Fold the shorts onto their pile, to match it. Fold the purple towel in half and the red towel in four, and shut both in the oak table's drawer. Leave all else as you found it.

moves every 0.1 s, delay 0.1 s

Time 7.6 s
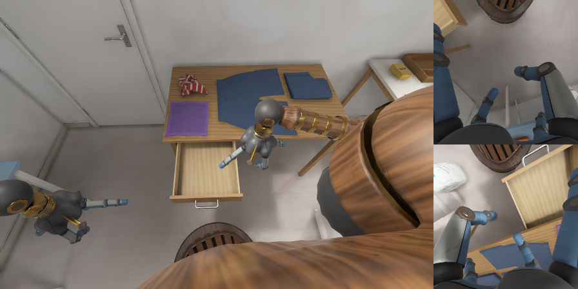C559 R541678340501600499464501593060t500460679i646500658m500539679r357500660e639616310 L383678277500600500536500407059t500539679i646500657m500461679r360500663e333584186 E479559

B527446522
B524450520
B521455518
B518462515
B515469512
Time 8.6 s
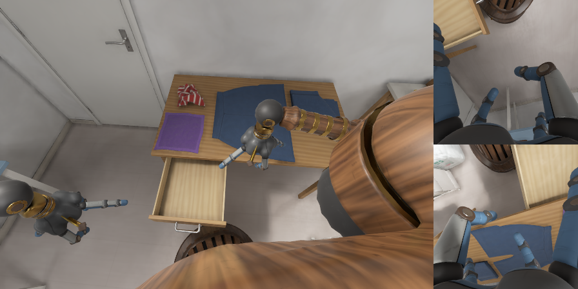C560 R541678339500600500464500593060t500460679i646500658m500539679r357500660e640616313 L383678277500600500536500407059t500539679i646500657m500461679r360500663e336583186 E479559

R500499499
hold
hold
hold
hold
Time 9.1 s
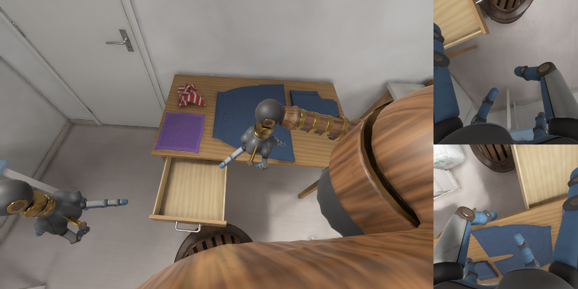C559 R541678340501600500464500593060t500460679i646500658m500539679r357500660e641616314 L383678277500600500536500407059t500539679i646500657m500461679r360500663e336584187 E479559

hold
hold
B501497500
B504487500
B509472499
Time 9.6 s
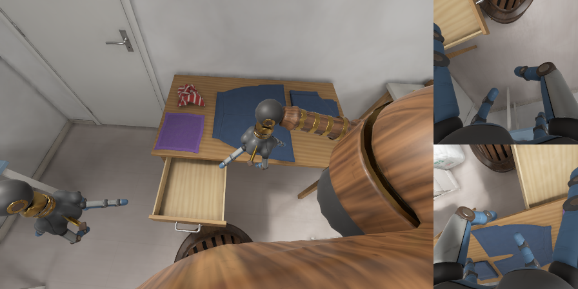C559 R541678340501600500464500593060t500460679i646500658m500539679r357500660e641616314 L383678277500600500536500407059t500539679i646500657m500461679r360500663e337584187 E479559

B513460499
B515455498
B513457498
B510468499
B505484500
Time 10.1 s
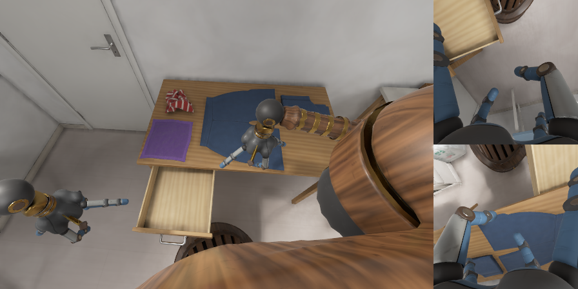C560 R541679339500600499464500593060t500460679i646500658m500539679r357500660e638616310 L382678277500600500535500406059t500539679i646500657m500461679r360500663e333584185 E479559

B503494500
B507490500
B514478500
B520466499
B526456498
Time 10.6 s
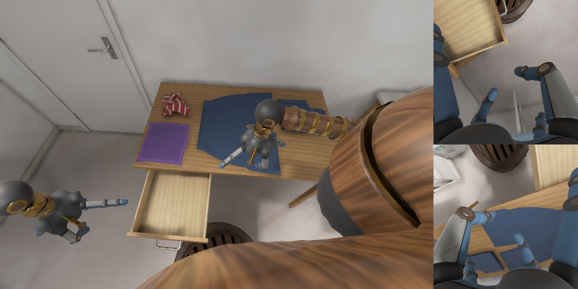C559 R542677341501600501464500593060t500460679i646500658m500539679r357500660e643616315 L384679279501600501536500407059t500539679i646500657m500461679r360500663e338584189 E479559

B530449498
B532446499
B531447499
B530450499
B527455499
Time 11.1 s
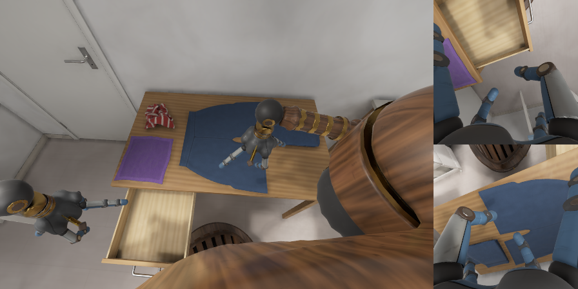C560 R541678340500600500464500593060t500460679i646500658m500539679r357500660e638616310 L383678277500600500536500407059t500539679i646500657m500461679r360500663e334583184 E479559

B523462499
B517471499
B511481500
B505491500
B503496493
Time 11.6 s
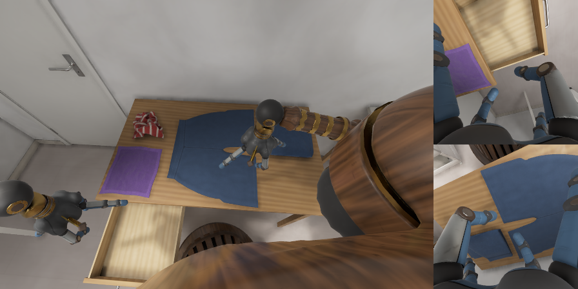C560 R540678339500600500464500593060t500460679i646500658m500539679r357500660e640616311 L382678276500600500536500407059t500539679i646500657m500461679r360500663e335583185 E479559

B506495479
B510490463
B514484449
B517480439
B519478433
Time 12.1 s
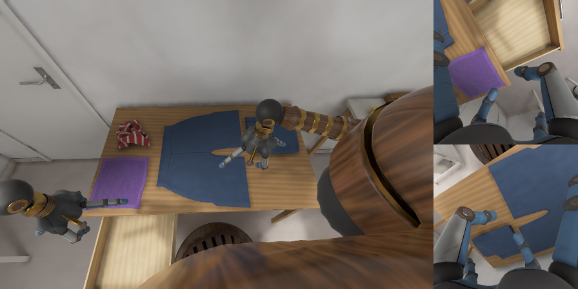C559 R542678341501600500464500593060t500460679i646500658m500539679r357500660e640616317 L384679278501600500536500407059t500539679i646500657m500461679r360500663e338584183 E479559

B519478431
B518480434
B516482440
B513485450
B510489462
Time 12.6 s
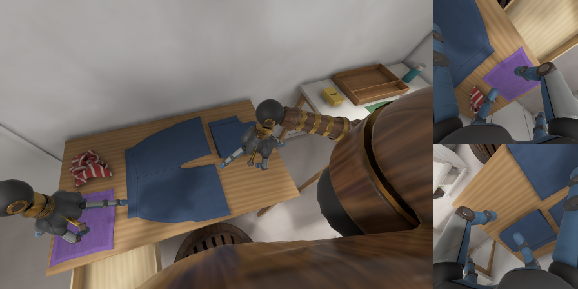C560 R541678339500600500464500593060t500460679i646500658m500539679r357500660e639616314 L383678277500600500536500407059t500539679i646500657m500461679r360500663e337583182 E479559

B506494478
hold
hold
hold
hold
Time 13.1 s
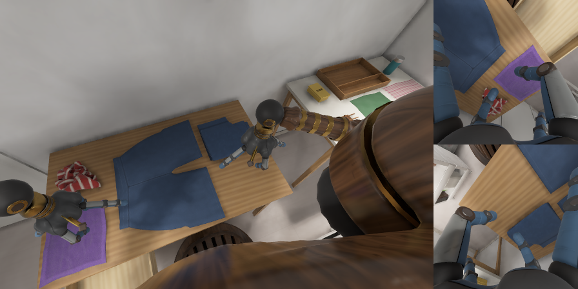C559 R541678340500600500464500593060t500460679i646500658m500539679r357500660e641616313 L383678277500600500536500407059t500539679i646500657m500461679r360500663e336583187 E479559

hold
hold
hold
hold
hold
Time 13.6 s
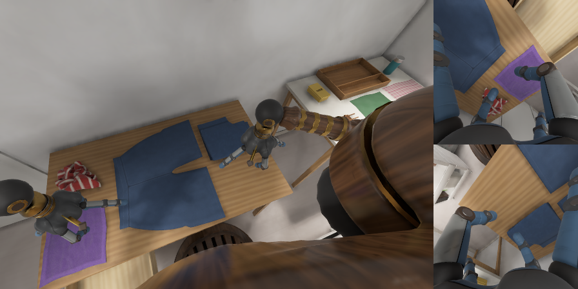C560 R541678340500600500464500593060t500460679i646500658m500539679r357500660e641616313 L383678277500600500536500407059t500539679i646500657m500461679r360500663e336583187 E479559

hold
R500503499 L501502499
R501509500e499509501 L501508500e500509502
R501516500e500517501 L501516500e499517501
R501521499e500522501 L500522499e500522501
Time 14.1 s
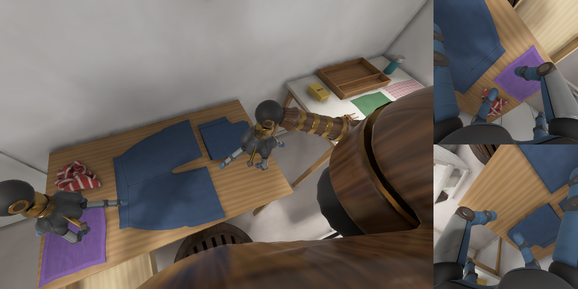C559 R541679340501600500464500593060t500460679i646500658m500539679r357500660e641615314 L383679277500600500536500407059t500539679i646500657m500461679r360500663e336583187 E479559

R500525499e499523500 L500525499e500525501
R500524499e499522500 L501523499e500524501
R501522499e499521500 L501521499e500521501
R501520499e500520500 L500520499e500520501
R501518499e500520501 L500519499e500520501
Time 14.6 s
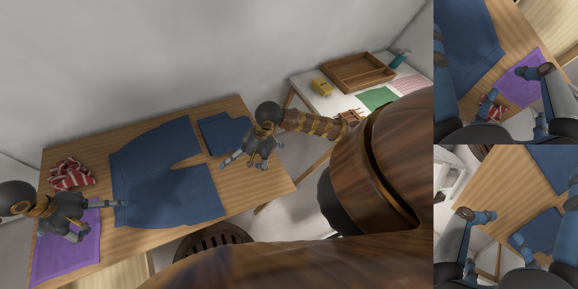C559 R541680340501600500464500593060t500460679i646500658m500539679r357500660e641616313 L383680277500600500536500407059t500539679i646500657m500461679r360500663e337584187 E479559

R501519499e500521501 L501519499e499520501
R500520499e499522501 L501520499e499521501
R500519499e499521501 L501519499e500520501
R501518499e500519501 L500518499e500519501
R501515499e500518502 L500514499e499517501
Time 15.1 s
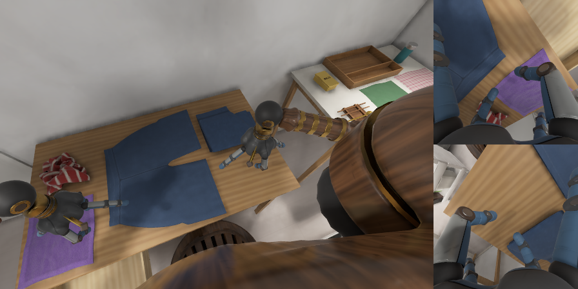C559 R541680340500600500464500593060t500460679i646500658m500539679r357500660e641616313 L383680277500600500536500407059t500539679i646500657m500461679r360500663e337584187 E479559

R501508500e499512503 L501507499e499510501
hold
hold
hold
R500500499
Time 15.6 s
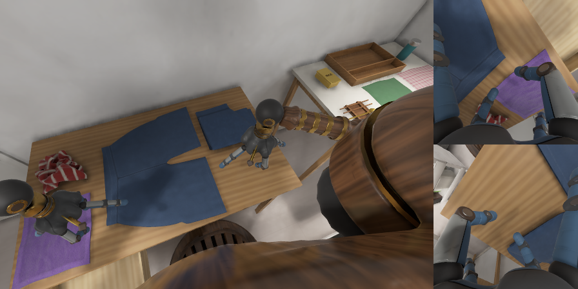C559 R541678340501600500464500593060t500460679i646500658m500539679r357500660e641616314 L383678277500600500536500407059t500539679i646500657m500461679r360500663e336583187 E479559

Rr497500497 L500500500
R495501496t500506500m500494500e497497508 L501501500t500494500m500506500
R488503491t500511500m500489500e494491520 L502502501t500489500m500511500
R478505486t500511500m500488500e486497526 L503504502t500489500m500512500
R470507481t500509496i497500502m500486494r498500498e476512525 L504506502t500491496i497500502m500514494r496500496
R465509477t500501500i501500500m500498500r496500496 L506509502t500499500i499500500m500502500r494500495
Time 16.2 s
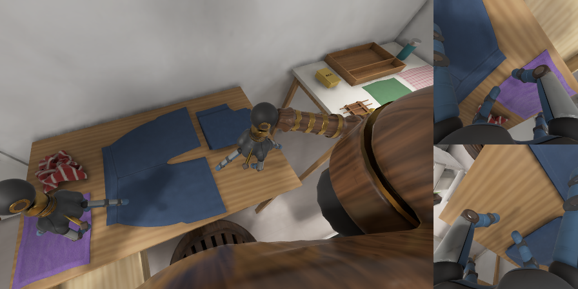C559 R535680337501600500464500593041t500470679i646500658m500531679r358500661e638615321 L383679278500600500536500407040t500530679i646500657m500470679r360500663e336585189 E479559

R462511474t500504498i500500501m500493497r496500497 L507511502t500496498i499500500m500507497r495500495
R463511473t500515494i496500504m500480490r499500499e462517528 L507511503t500486494i497500503m500520490r498500498
R465512473500500501500t500499500i499500500m500500501r496500496e463508530 L507511504t500501500i502500499m500500501r497500497
R469513475t500506498i498500501m500491496r501500500e465514520 L508513504t500495498i498500502m500508496r502500502
R472514475t500492505i505500496m500513507r497500497 L508514503t500508505i502500498m500487507r497500498
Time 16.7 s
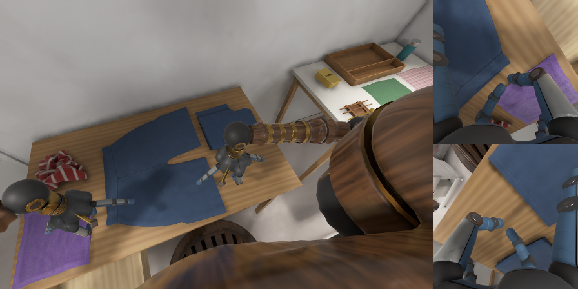C559 R516686323501600500464500593013t500482674i641500662m500514672r357500660e618625335 L387685280500600500536500407012t500519674i644500659m500486672r357500660e336590192 E479559

R477514471 L508513503
R484515464 L509514503
R491515460i505500496e481515499 L509515503
R497514459t500499500e482502510 L508514503
R501511465i501500498e486500509 L507512502
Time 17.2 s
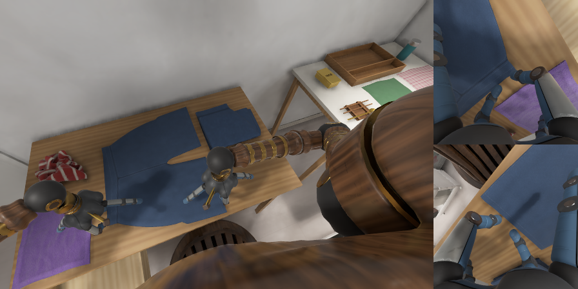C559 R504694306500600500465500593033t500474679i645500659m500526679r354500657e602636337 L391694282500600500536500407032t500526679i645500658m500474679r354500658e337598197 E479559

R502508473e492505501 L506509502
R502505483 L504505501
R502502493
Ri500500501
hold
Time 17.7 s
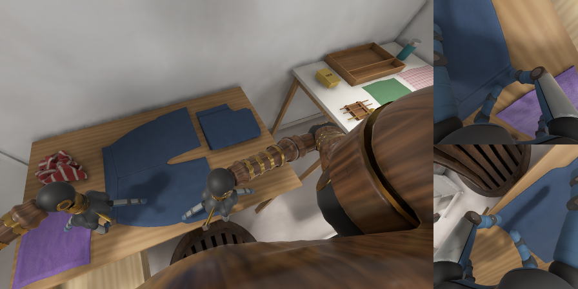C559 R504698293500600500464500593033t500473679i645500657m500526679r354500657e597638338 L393698283500600500536500407033t500527679i645500658m500474679r354500658e338601199 E479559

Ri500500501
hold
hold
R502500500i501500499
hold
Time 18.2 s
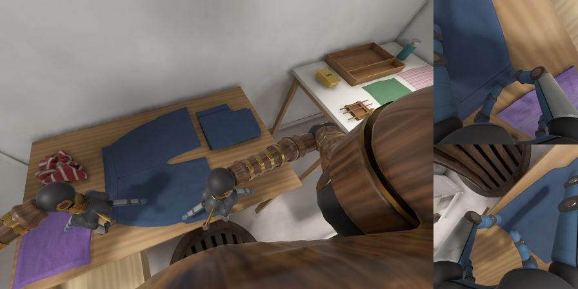C559 R504698294500600500464500593033t500473679i645500659m500526679r354500657e598638338 L393698283500600500536500407033t500527679i645500658m500474679r354500658e338601199 E479559

hold
Ri502500498
R501500500 L501500500
R501501500 L501501500
R501502500 L501502499
R501503499i503500497
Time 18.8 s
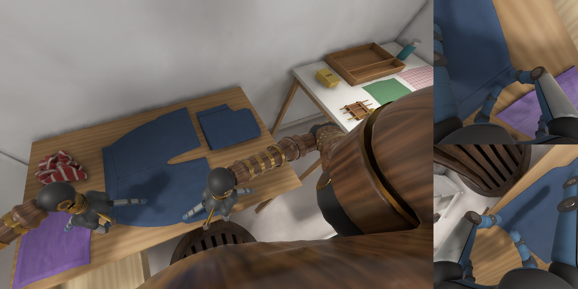C559 R505698294500600500464500593033t500473679i644500660m500526679r354500657e598638338 L393699283500600500536500407033t500527679i645500658m500474679r354500658e338601199 E479559

R501502499 L501501499
R501502499 L501501500
R501502500 L501501500
R501502500 L501501500
R501502500 L501502500
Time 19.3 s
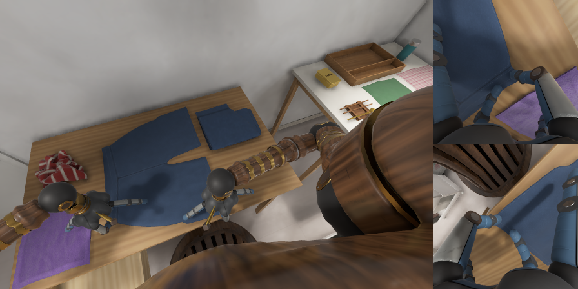C559 R505700294500600500464500593033t500473679i644500660m500526679r354500657e598638338 L393700283500600500536500407033t500527679i645500658m500474679r354500658e338602199 E479559

L501502499
R501501499 L501501499
R501502499 L501501499
hold
L501501500
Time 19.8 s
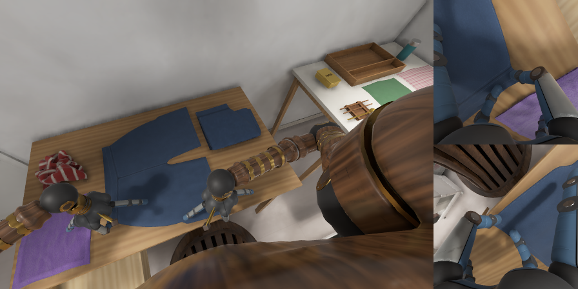C559 R505701294500600500464500593033t500473679i644500660m500526679r354500657e598638338 L393701283500600500536500407033t500527679i645500658m500474679r354500658e339603199 E479559

L501501500
R501501500 L501501500
L501501499
hold
R501500499
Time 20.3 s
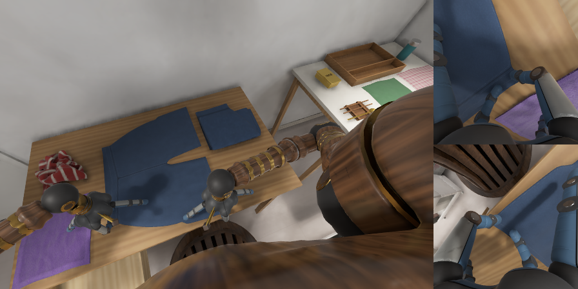C559 R505701294500600500464500593033t500473679i644500660m500526679r354500657e598638338 L393702283500600500536500407033t500527679i645500658m500474679r354500658e339603199 E479559

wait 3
R501501499 L501500500
L501501500
R501501500 L501502499
hold
L501501500
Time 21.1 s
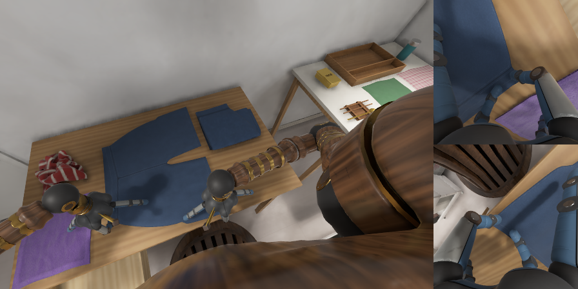C559 R505702294500600500464500593033t500473679i644500660m500526679r354500657e598638338 L393703283500600500536500407033t500527679i645500658m500474679r354500658e339604199 E479559

R501501499 L501502500
hold
R501501499 L501501499
R501501500 Lm500499500
hold
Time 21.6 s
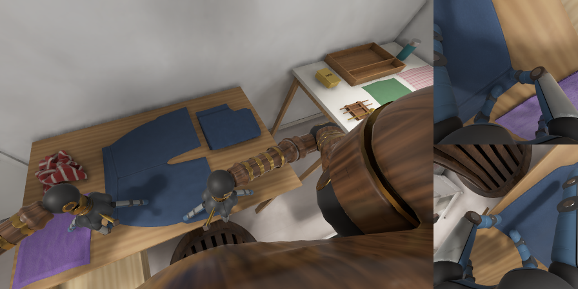C559 R505702294500600500464500593033t500473679i644500660m500526679r354500657e598638338 L393703283500600500536500407032t500526679i645500658m500474678r354500658e339604199 E479559

R501501500 Lm500499501
hold
R501501499 Lt500501500m500499501
Lm500498501
R501501499 L501502499t500501501
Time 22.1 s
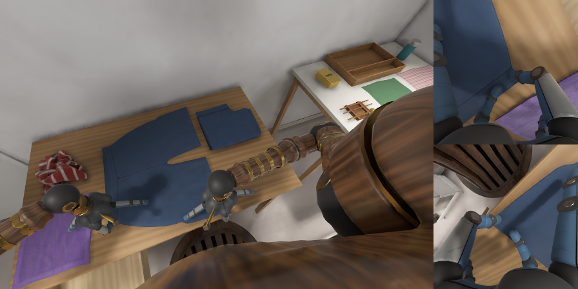C559 R505703294500600500464500593033t500473679i644500660m500526679r354500657e598638338 L393703283500600500536500407033t500526679i645500658m500474679r354500658e339604199 E479559

Lt500501501
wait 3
R501501500 L501501500
R501502500 Lt500502501
Rt500499501
L501502499m501497502
hold
hold
L501501500
hold
hold
Rt500499500i502500498 Lt500500501m500499500
Rt500506497i501500499m500491496r503500503 L501502499t500494498i498500502m500508497r502500502
Rt500512494i497500502m500483491r506500505 Lt500489495i494500505m500515493r506500505
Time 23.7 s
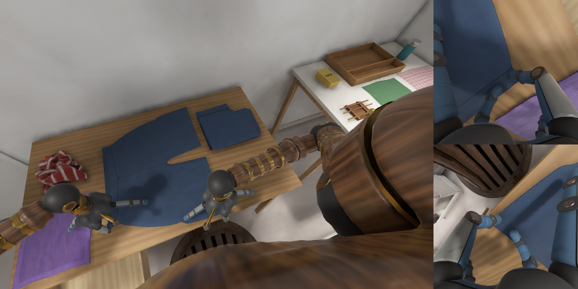C559 R505703294500600500464500593033t500474679i643500660m500527679r354500657e599638338 L393703283500600500536500407033t500527679i645500658m500474679r354500658e339604199 E479559

Rt500516492i494500505m500476487r508500506 L501501499t500488494i492500506m500518491r508500506
Ri493500506m500483490r508500506 Lt500493497i492500506m500511495r508500506
R500500499t500505498i494500504m500494497r508500506 L501500500t500499500i492500506m500501500r508500506
R500501499t500486508i505500496m500521512r493500495 L501501500t500511506i507500495m500485508r492500493
R501499500t500486508i509500493m500521512 L501499499t500513506r490500492
